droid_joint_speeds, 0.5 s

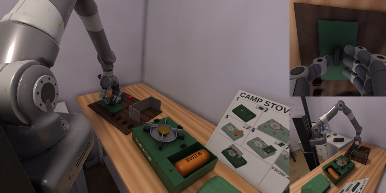R joints -6 46 -6 99 -5 40 22, 633 4 54, 2 -2 -100, 81 -59 3, 25, tips 0 -25 176, 30 23 178, 0 23 178, -30 23 178. Torso joints 816. Base. Camera -157 -255 508, 89 4 -46, 8 -100 5

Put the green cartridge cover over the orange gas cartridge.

[-0.01, 0.05, 0.00, -0.01, 0.01, -0.05, 0.02, 0.84, 0.000, 0.004, 0.000, 0.000, -0.004, 0.000, 0.000, -0.004, 0.000, 0.000, -0.003, -0.001, 0.000, 0.000, 0.000, 0.000]
